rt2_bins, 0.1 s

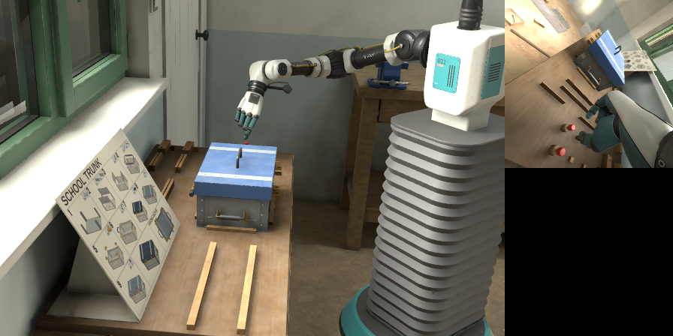R 467 -476 119, 19 -16 -97, 65 76 0, 16, tips 15 25 124, 15 68 125, 6 44 74, -10 40 66, -22 39 60. Base. Camera 1562 1045 765, -55 -74 -38, -81 58 4

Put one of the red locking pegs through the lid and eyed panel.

0 128 127 120 128 126 128 214 128 128 128 128 128 128 128 128 128 128 128 128 128 128 128 128 128 128
